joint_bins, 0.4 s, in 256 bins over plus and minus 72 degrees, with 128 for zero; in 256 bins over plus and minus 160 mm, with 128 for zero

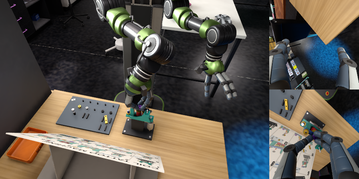R joints -41 29 66 -37 -96 -91, 544 103 1020, -3 5 -100, -62 78 6, 1, tips 0 -11 145, 12 7 146, -12 7 146. L joints 29 -16 118 0 -97 0, 413 404 1009, 61 33 -72, -63 -34 -69, 126, tips 0 75 145, 12 -74 147, -12 -74 147. Torso joints 816. Base. Camera 952 165 1533, -68 -13 -72, -20 98 1

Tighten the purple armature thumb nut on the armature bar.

128 128 129 128 127 129 18 128 119 130 128 135 129 128 135 130 128 128 128 128 128 128 255 128 128 128 128 128 128 128 128 128 128 128 128 128
